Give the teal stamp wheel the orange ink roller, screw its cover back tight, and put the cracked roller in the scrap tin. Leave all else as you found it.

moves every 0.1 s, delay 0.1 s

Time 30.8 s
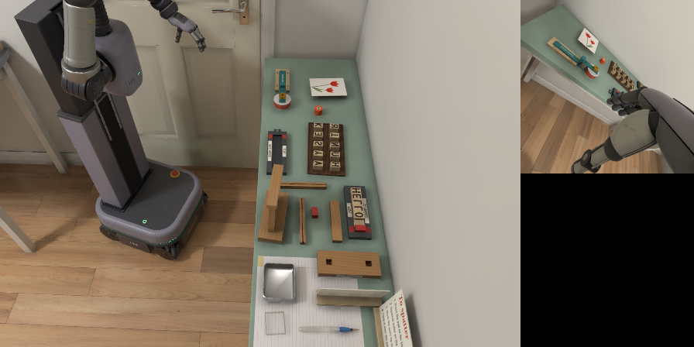C552 R440711559500600500594500465081t513490603i518589604m503590605r489590602e385635506

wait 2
Ri501500500r500491501
Rm501500500r500464495
Ri502500500m502500500r502447472
Rr502458456
Rr502482465
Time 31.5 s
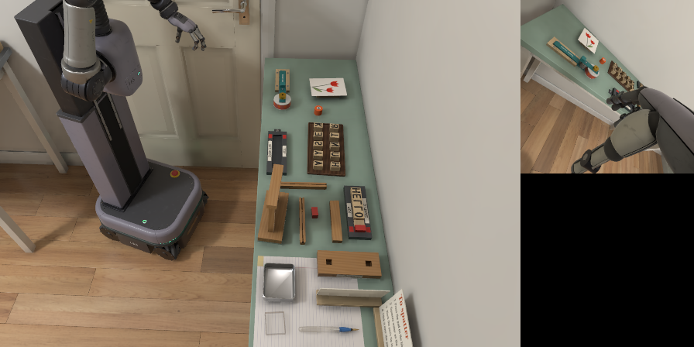C552 R440711559500600500594500465081t513490603i519589604m505590605r490542586e385635506

Rr501497483
Rr500499494
Rr500500495
R500498500
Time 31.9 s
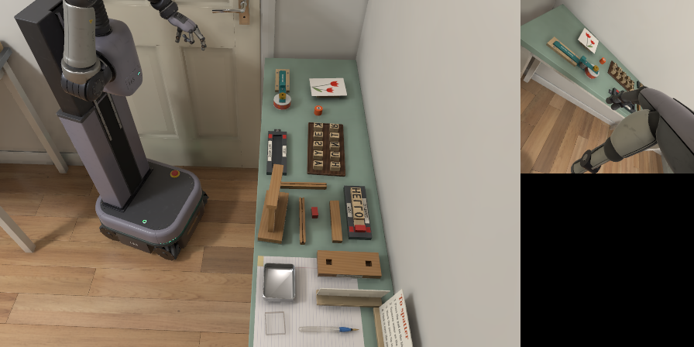C552 R440711559500600500594500465081t513489603i520589604m505590605r492533559e385635506

R500492500e500492500
R500483500e500483500
R500474500e500475500
R500468500e499472499
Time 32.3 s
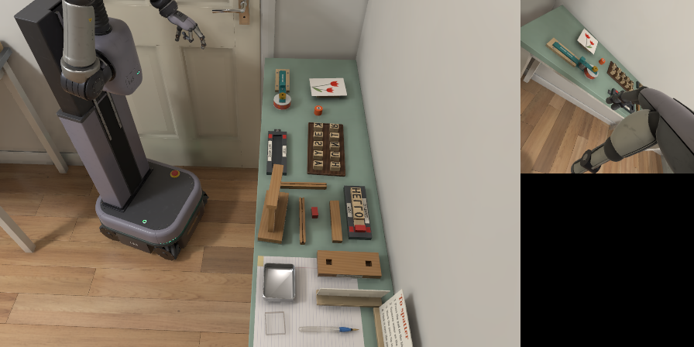C552 R440708559500600500594500465081t513489603i520589604m505590605r491533555e385633506

R500468500e499472499
R500469500e499473499
R500472500e500474500
R501474500e500474500
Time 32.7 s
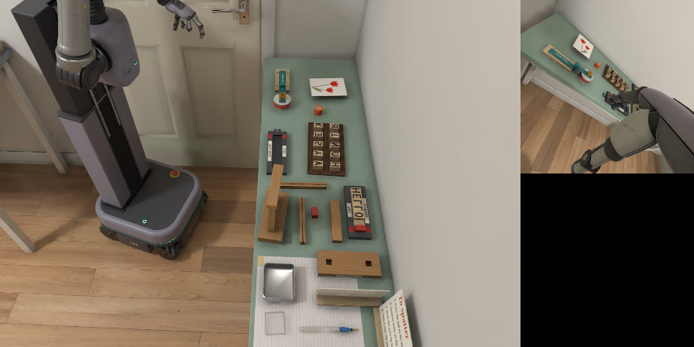C552 R440697559500600500594500465081t513489603i520589604m505590605r491533555e384621505

R501474500e500474500
R501475500e501474501
R500475500e501474501
R500479500e502474502
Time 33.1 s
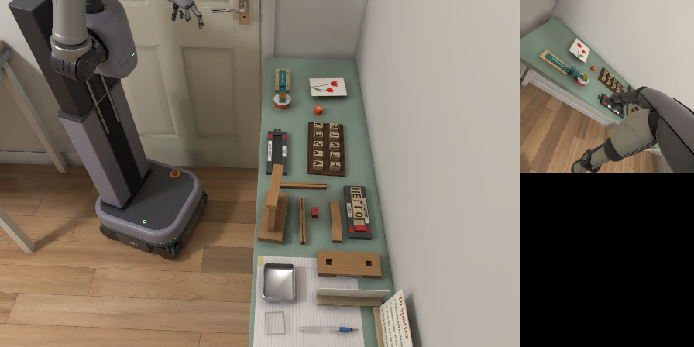C552 R440688559500600500594500465081t513489603i520589604m505590605r492533555e384612506

R500487501e501481503
hold
hold
hold
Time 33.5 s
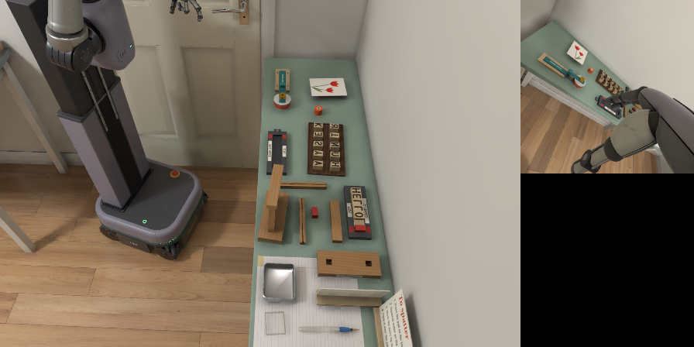C552 R440684559500600500594500465081t513489603i520589604m505590605r492533555e385607506

hold
hold
R499500500502502501500
R498501500506504503500
R497502500510507506500e501499493
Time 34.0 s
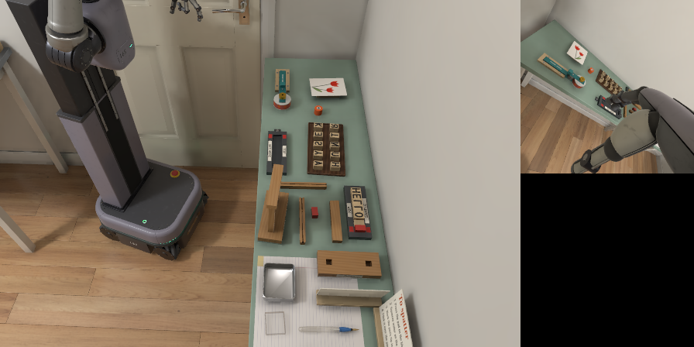C552 R440684559500600500593500464081t513489603i520589604m505590605r491533555e385607506

R496503501514511509500
R495502502518515511500e500499490
R494501504523518513500e500499486
R494498506527522515500e499499484
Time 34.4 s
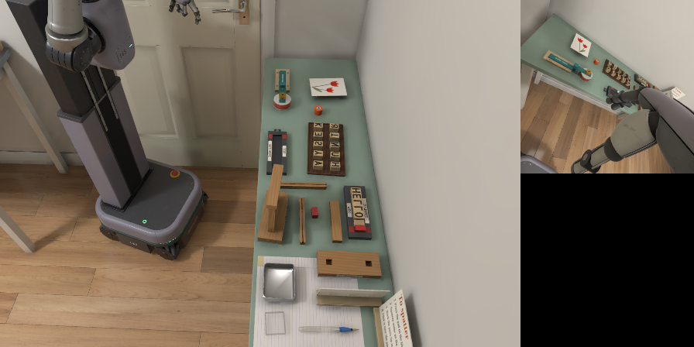C552 R438685560492598515588514455081t513489603i520589604m505590605r491533555e386607503

R496495508531526517500e500500480
R499491510535530518500e501500478
R504485511538534520500e501501476
R511478511541538521500e501501474
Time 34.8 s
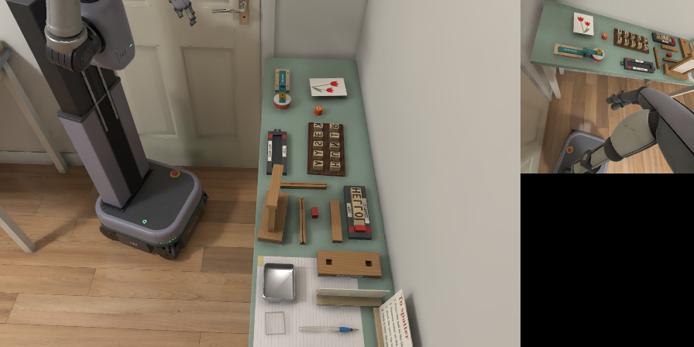C552 R436683563484584551568547443081t513489603i520589604m505590605r492533555e385607497

R519472508544542522500e501503472
R528466503546546523500e500504470
R537463494548550525500e500505468
R546461483548553527500e499507468
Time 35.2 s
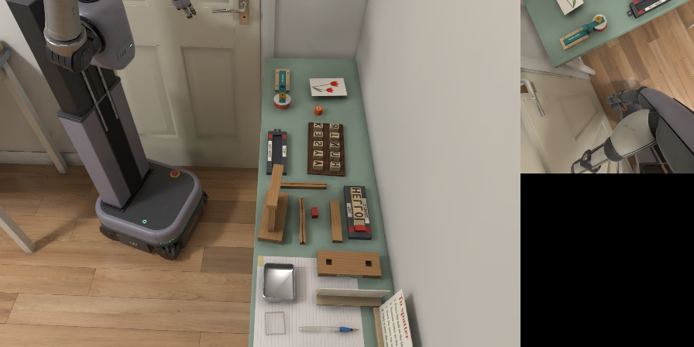C552 R443672567507539592518590460081t513489603i520589604m505590605r492533555e386608486

R553462470549556528500e499508467
R558467456549558530500e498509467
R560475441548560532500e497510467
R558487427548561534500e497512467
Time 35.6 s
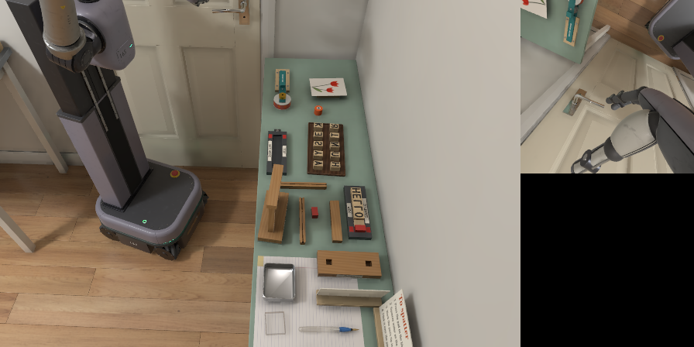C552 R463658556561499579477595519081t513489603i520589604m505590605r491533555e385611474

R553500417547561535500e496514468
R544514410546560537500e496514469
R532528408544558538500e495515470
R519540410543556539500e496515471
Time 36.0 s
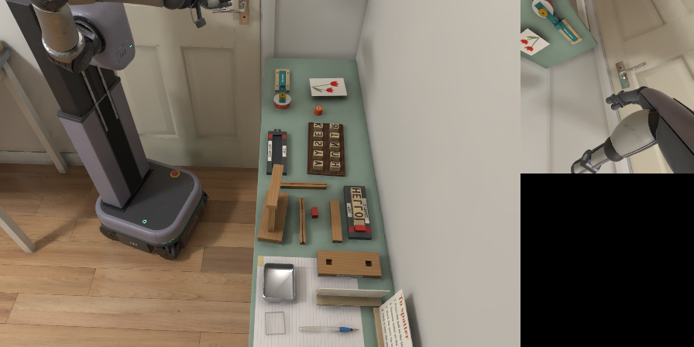C552 R481657530596502527478562575081t513489603i520589604m505590605r492533555e384614466

R505549416541553540500e494516472
R493554425540550540500e494516475
R483557436538547539500e494516477
R475556449536543537500e494515480
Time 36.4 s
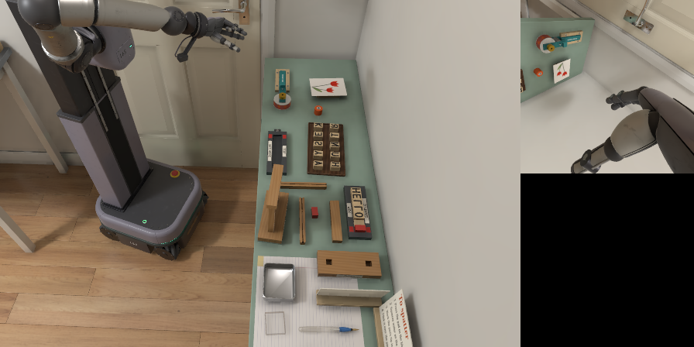C552 R484677496581553475523511597081t513489603i520589604m505590605r492533555e382621455

R470553461533539536500e494515482
R468547472530534533500e494514484
R468541481527530531500e495513486
R469535488525526527500e496511488
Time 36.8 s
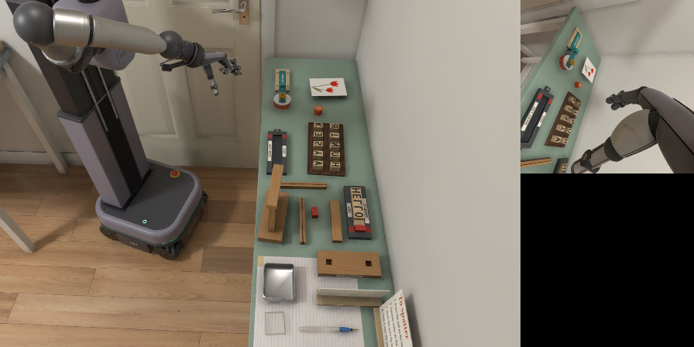C552 R474694483543586473559495580081t513489603i520589604m505590605r492533555e380625450

R472528494522522524500e496510490
R476522498518517519500e497508492
R481516500514513515500
R487510501509509511500
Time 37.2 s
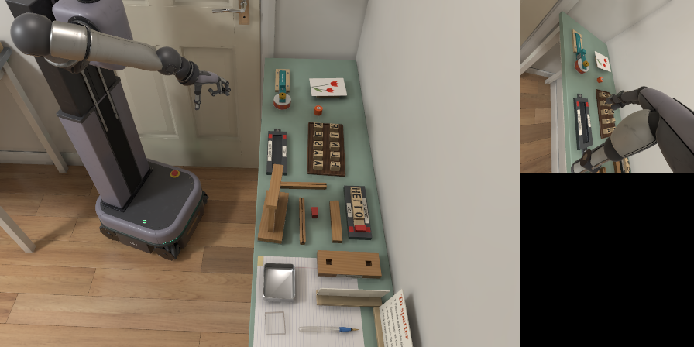C552 R463705480510599492580497559081t513489603i520589604m505590605r492533555e379629446

R492506501506505507500
hold
hold
hold
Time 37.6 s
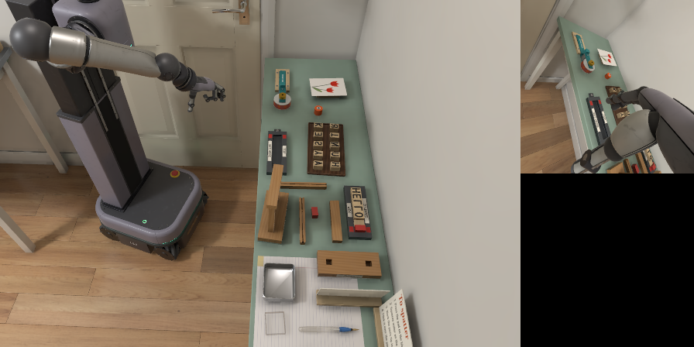C552 R459708480500600501585500552081t513489603i520589604m505590605r492533555e378631444

hold
hold
hold
R500499502
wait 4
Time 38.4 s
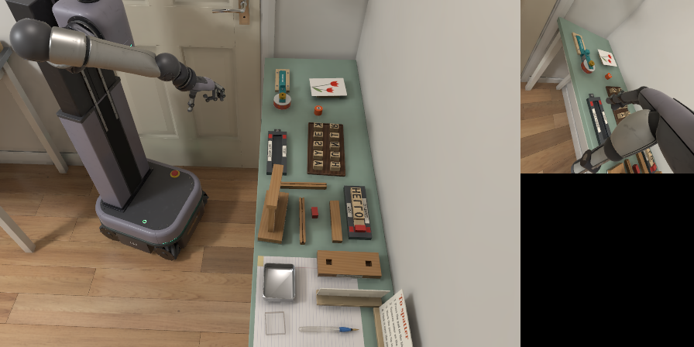C552 R459708481500600500585500553081t513489603i520589604m505590605r492533555e378630444

B501500502
B506503510
B515507525
B525513541
B534517555
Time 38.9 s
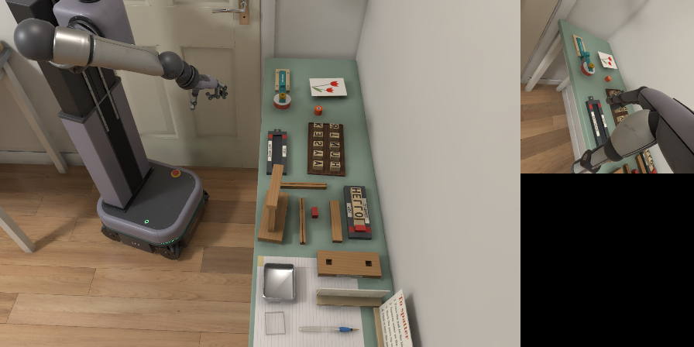C552 R465707485501600501583499556081t513489603i520589604m505590605r492533555e391630446

B540521565
B543523572
B544524574
B544523573
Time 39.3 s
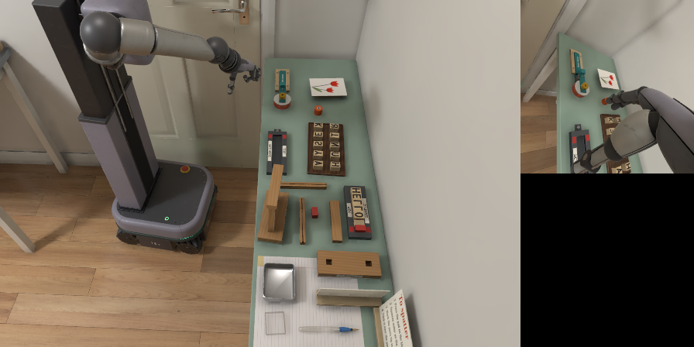C552 R493708508500600500570500571081t513489603i520589604m505590605r492533555e428630457

B541521568
B535518560
B528514547
B520510533
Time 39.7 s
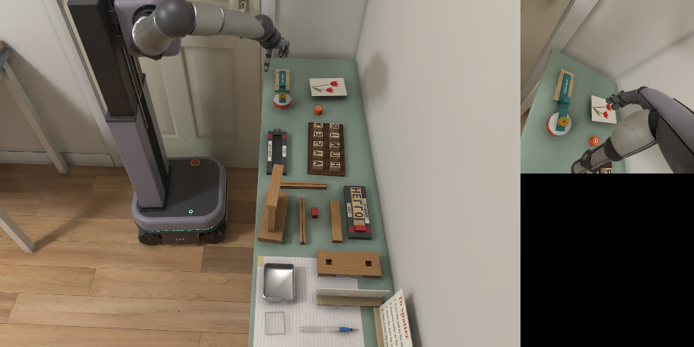C552 R514708533499600500557500582081t513489603i520589604m505590605r492533555e453630468

B510505517
hold
hold
hold
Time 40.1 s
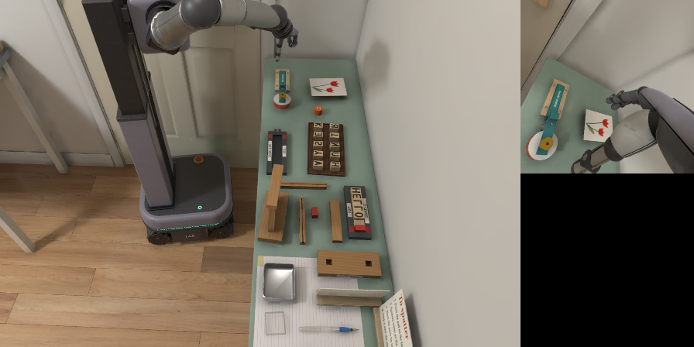C552 R520708544500600500552500585081t513489603i520589604m505590605r492533555e464630474

hold
hold
hold
hold
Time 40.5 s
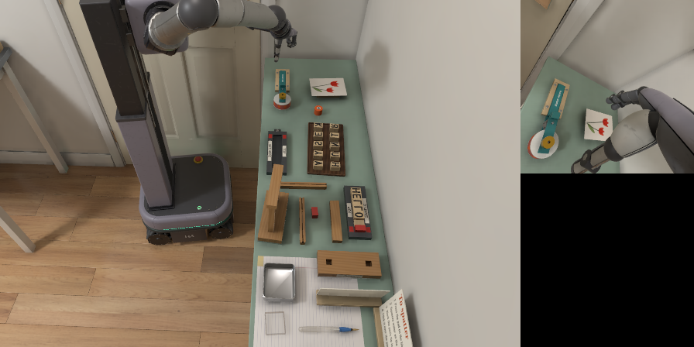C552 R519708543500600500552500585081t513489603i520589604m505590605r492533555e463630474

R499508501t500502501i500497501m500498500
R500518501t500510501i500487501m500490500
R500538502t500511501i500486501m500488500
R501554501t500513500i500489500m500488500e527507520
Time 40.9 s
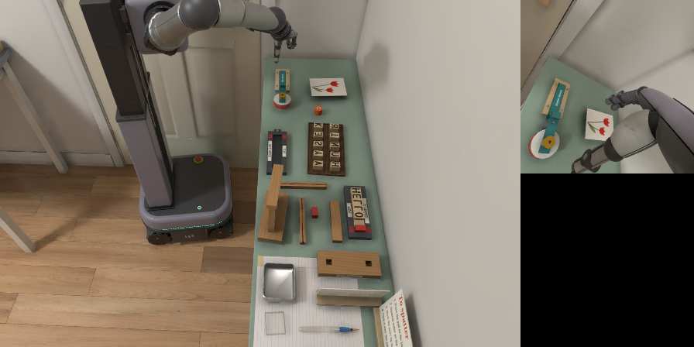C552 R519712543500600500552500585073t513496605i520580606m505583605r492533555e466631476

R501567501t500512500i500492500m500488500
R501572500t500506500i500496500m500495500
R500572501t500505500i500497500m500495500
R500567500t500507500
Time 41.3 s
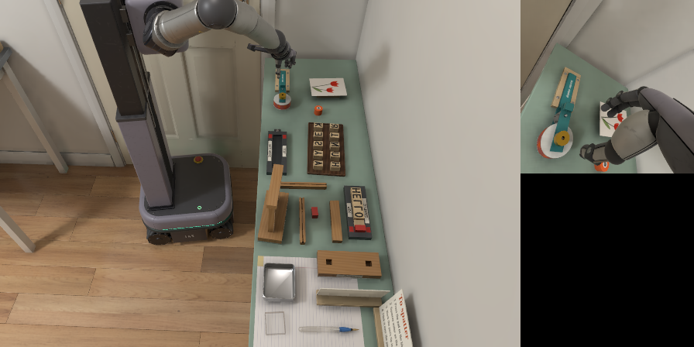C552 R520731543499600500552500585051t513507604i520571606m505572605r491533555e475635482

R499550501t501519497i499492499m500491498r500501498
R499532500t500506500i500497500m500496500r500501500
R499515501t500494500i500501500m500501500r500500501
hold
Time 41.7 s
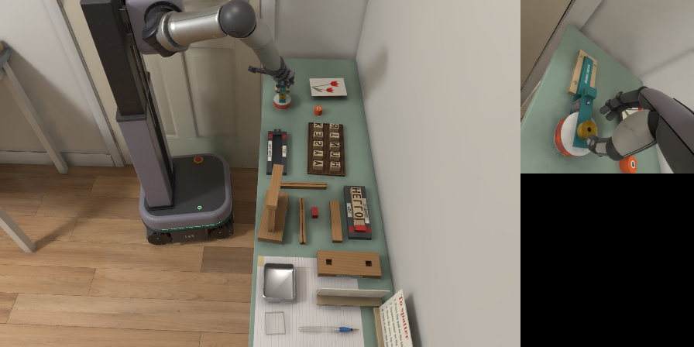C552 R520750543500600500552500585032t513520603i519565605m505565604r491534554e486645488

hold
hold
hold
R500504501t500505500i500496500m500496500
R500508501t500506500i500495500m500495500
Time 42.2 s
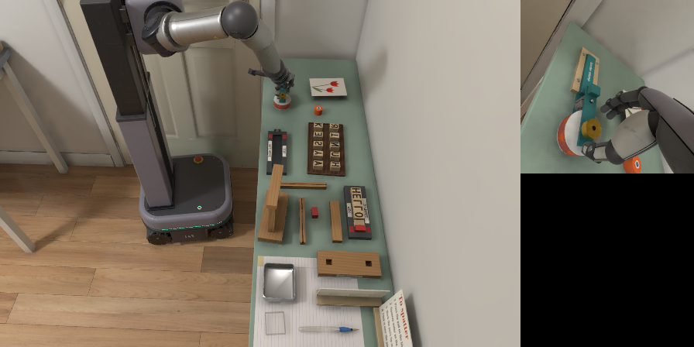C552 R520751543500600500552500585045t513510604i520568605m505568605r492534556e487646489

R500511501i500495500
R500511501t500504500i500495500m500495500
Rt500503500i500495500m500496500
Rt500503500i500495500m500496500
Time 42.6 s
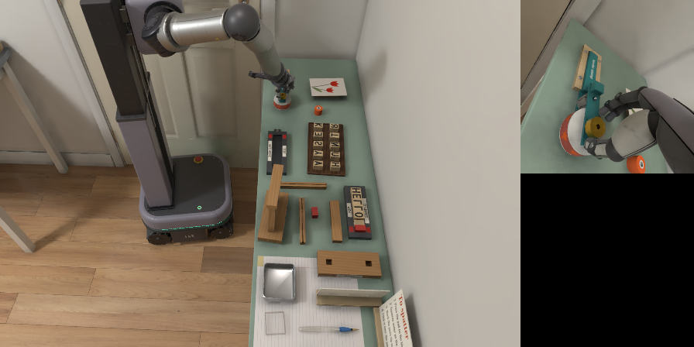C552 R520754543500600500552500585034t513516604i520563605m505563605r492534556e488648489

Rt500503500i500495500m500496500
Rt500503500i500494500m500496500
Rt500504500i500494500m500496500
Ri500500499m500496500
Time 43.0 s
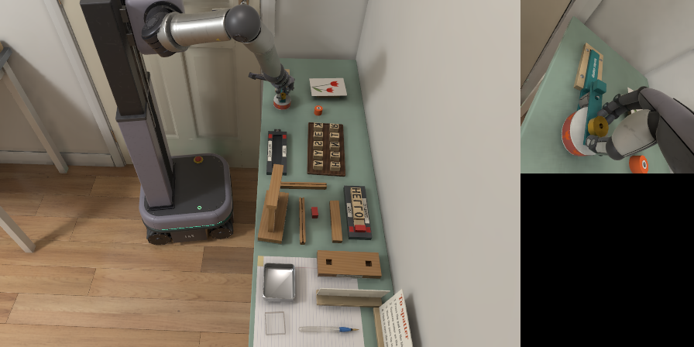C552 R520755543500600500552500585024t513520604i520556606m505557605r492534556e488649489

Rt499499500m500496500
R499500501500498500500m500496500
R500499500500494500500t500503500i500498500m500499500
R500499500500488500500t500508499i500496500m500498499r500500498
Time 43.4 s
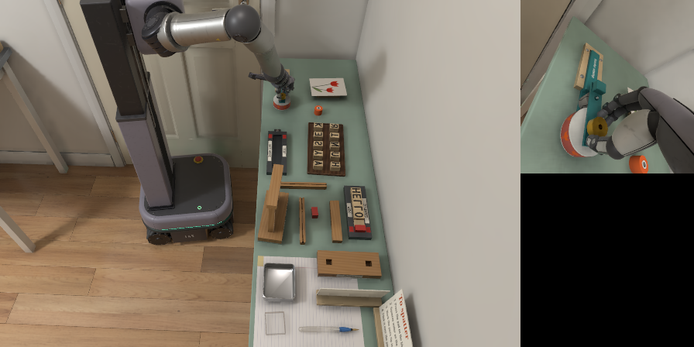C552 R520755543500600500551500586023t513519604i520556605m505553605r492534556e488650488

R500499499500482500500t501509498i500495499
R500499499500479500500t500509498m500497498r500500497e487543459
R500499500499477500500t500510498i499495499m500496498
R499499501500476500500t500511497i499493498m500495498r500500498
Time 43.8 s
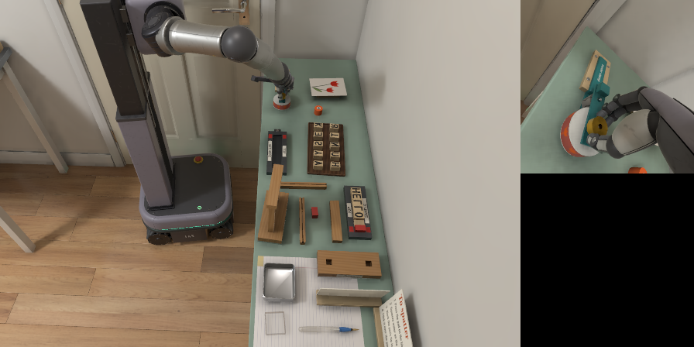C552 R520755543499600500536500593020t513522604i520555605m505554605r492534554e485659477

R498498503500474499500r500500498
R498498502500469500500t500512497i499492498m500494498r500500498
R498498502500461500500r500500498
R499499502500451500500
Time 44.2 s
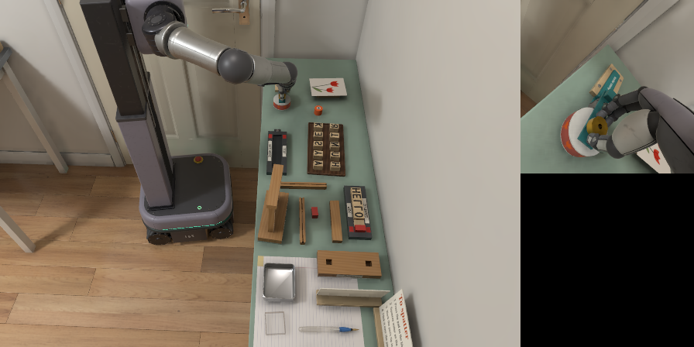C552 R520755543500600500506500600019t513522604i520555605m505553605r492534551e483670472

R499499502501441500500t500513497r500501498
R500499502501434500500
R499499501501431500500t500514496r500501498
R499499501500430500500t500516496i499492498m500494498
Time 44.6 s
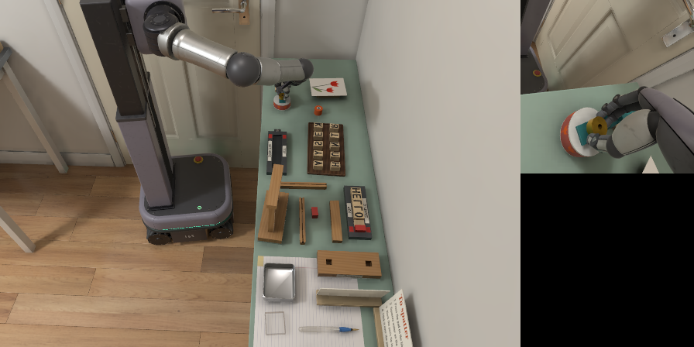C552 R520755543500600500446500584019t513522604i520554605m505553605r492535549e489677480

R499499500500429500500t501517495i499491498m500493498r500501499
R499499500499429500500t501518494i499490497m500493497r500501499
R499499500499428500500
R500499500499429500500
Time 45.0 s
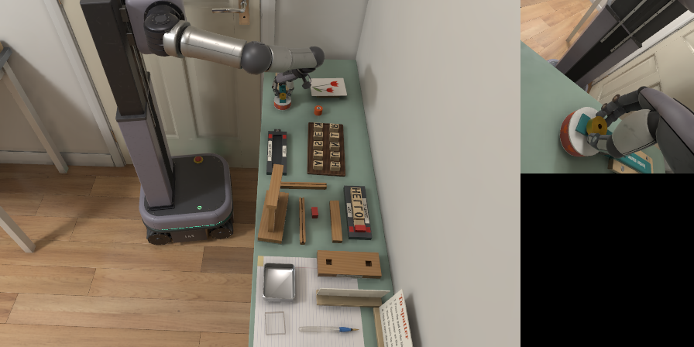C552 R520755543500600501400500508018t513522604i521554605m506553605r491536547e497679501

R500499500499429500500
R499499500500429499500
R499499501500429499500
R499499501500429499500
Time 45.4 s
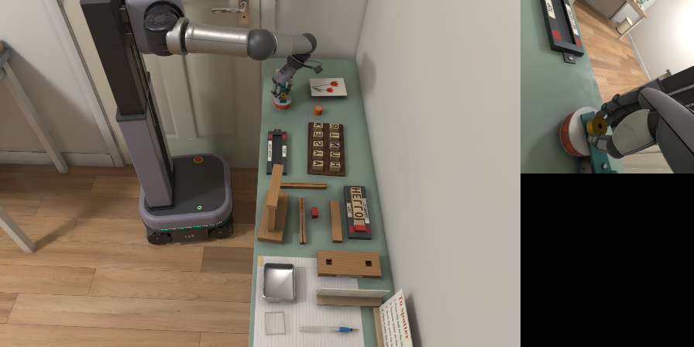C552 R520755543500600500427500432018t513523604i521554605m506553605r491536547e499675510

R499499501500429500500
R499499502500428500500
R498499502500429500500
R498499501500429500500
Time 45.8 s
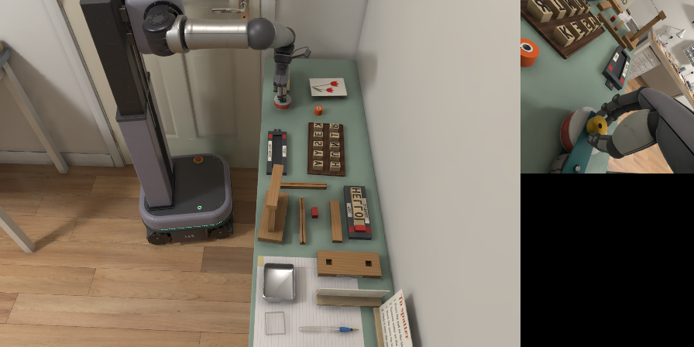C552 R520755543500600500491500400018t513523604i521555605m506553605r491536547e499670511

R498499501500429500500e494477479
R497499501500429500500
R497499501500430500500
R498499501500430500500
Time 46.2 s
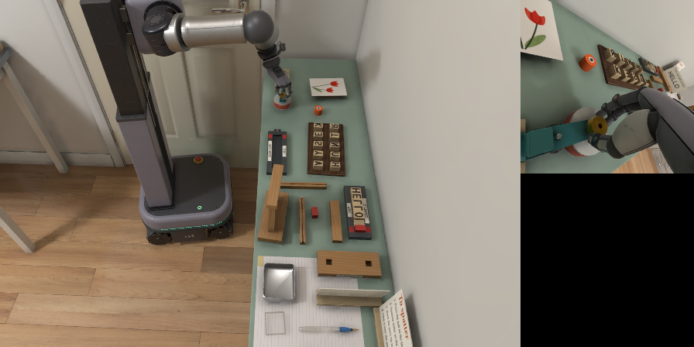C552 R520755543500600500568500427018t512523604i521555605m506553605r491536547e497662505

R499499500500430501500
R499499500500430501500t503516495i497489496m499492497e481483459
R499499499500431500500
R499499499501432500500
